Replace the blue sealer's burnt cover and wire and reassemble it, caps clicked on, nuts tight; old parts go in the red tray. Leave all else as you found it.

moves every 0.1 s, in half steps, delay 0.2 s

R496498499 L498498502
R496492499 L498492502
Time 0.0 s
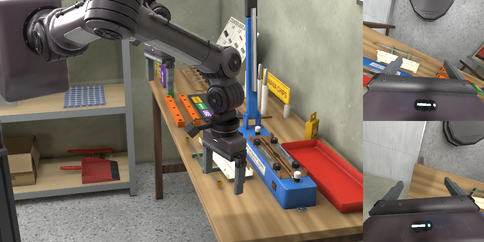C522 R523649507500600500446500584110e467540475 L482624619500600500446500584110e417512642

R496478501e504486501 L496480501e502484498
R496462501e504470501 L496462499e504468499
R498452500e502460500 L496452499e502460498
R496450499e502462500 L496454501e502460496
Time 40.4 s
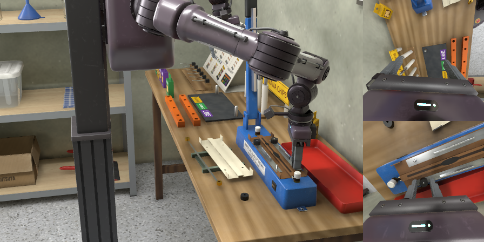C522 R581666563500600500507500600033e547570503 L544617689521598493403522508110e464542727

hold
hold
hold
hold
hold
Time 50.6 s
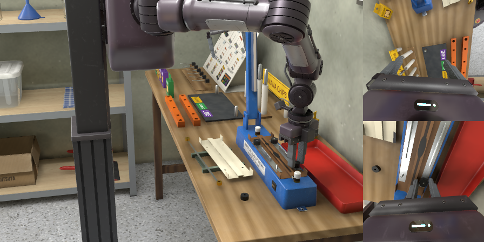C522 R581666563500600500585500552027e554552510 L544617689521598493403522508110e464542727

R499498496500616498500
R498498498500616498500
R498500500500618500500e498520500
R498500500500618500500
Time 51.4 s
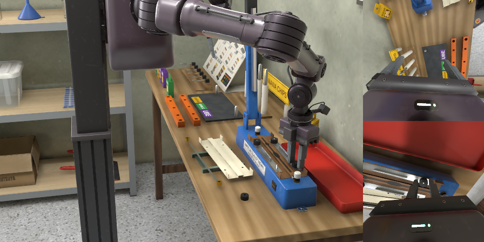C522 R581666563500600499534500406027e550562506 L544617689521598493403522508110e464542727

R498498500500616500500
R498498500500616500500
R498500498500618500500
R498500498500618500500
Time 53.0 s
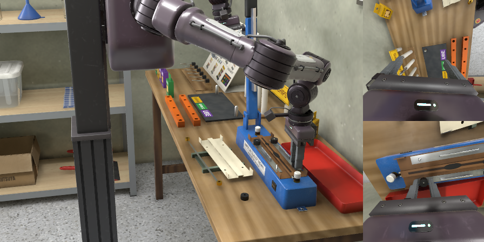C522 R581666563500600500504500600027e545575502 L544617689521598493403522508110e464542727

hold
hold
R498498498500492500500
R496498498500450500500
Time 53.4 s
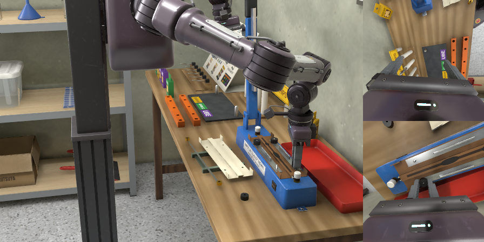C522 R581666563500600500507500600022e545575502 L544617689521598493403522508110e464542727

R496498498500406500500e509484505
R496498498500386500500
R496498498500384500500
R496498498500382500500
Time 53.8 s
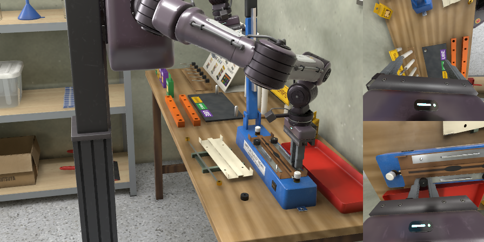C522 R581666563500600500450500587022e546572503 L544617689521598493403521508110e464542727

R496498498500382500500e511480507
R496498498500382500500
R498500498500382500500
R498500498500384500500
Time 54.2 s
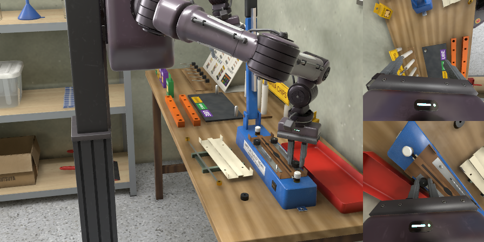C522 R581666563500600501403500526022e548568503 L544617689521598493403522508110e464542727

R498500498500382500500e511476509
R498500498500382500500
R498500498500384500500
R498500498500382500500
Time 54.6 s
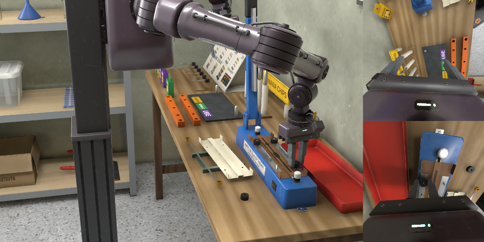C522 R581666563499600500420500440022e550564505 L544617689521598493403522508110e464542727

R498500498500382500500
R498500498500382500500e510478513
R498500498500382500500
R498500498500384500500
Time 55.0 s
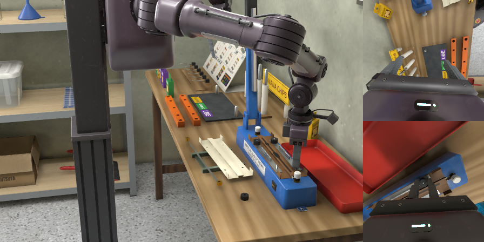C522 R581666563499600500508500400022e551560506 L544617689521598493403522508110e464542727

R498500498500384500500
R498500498500382500500e510472517
R498500498500382500500
R498500500500384500500e503492508
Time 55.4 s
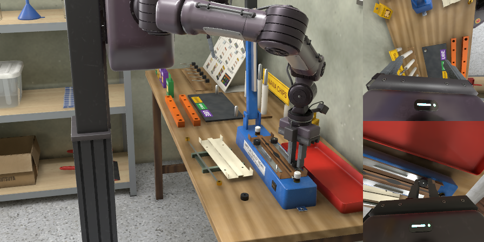C522 R581666563500600499576500435022e553555509 L544617689521598493403522508110e464541727

R498500500500384500500e500502500 Le504502499
R498500500500382500500e500504500 Le504496499
R498500500500390500510
R498500500502432500505
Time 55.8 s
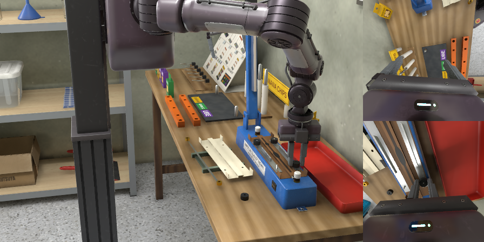C522 R581666563500600499598500519022e553553509 L544617689521598493403522508110e464542727

hold
R498500500500498500500
hold
hold
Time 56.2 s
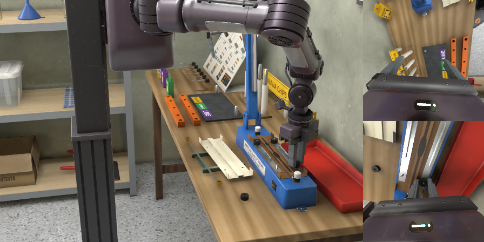C522 R581666563500600500582500557027e553552510 L544617689521598493403522508110e464541727

R498498498500508500500
R498498498500548500500
R498498498500592498500
R498500498500612500500
